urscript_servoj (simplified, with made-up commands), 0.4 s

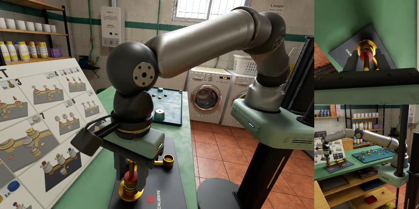R joints -43 65 -17 45 16 71 148, 606 431 945, 0 0 -100, 89 -46 0, 40. Torso joints 573. Base. Camera 578 654 1210, -5 -92 -39, -100 2 8
servoj([-0.7579, 1.1405, -0.2942, 0.7830, 0.2854, 1.2473, 2.5828])
rq_move(162)
set_torso([0.573])
set_base([0.000, 0.000, 0.0000])

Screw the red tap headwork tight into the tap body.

servoj([-0.7262, 1.1314, -0.2137, 0.7880, 0.2075, 1.2394, 2.1365])
set_base([0.000, 0.000, -0.0001])
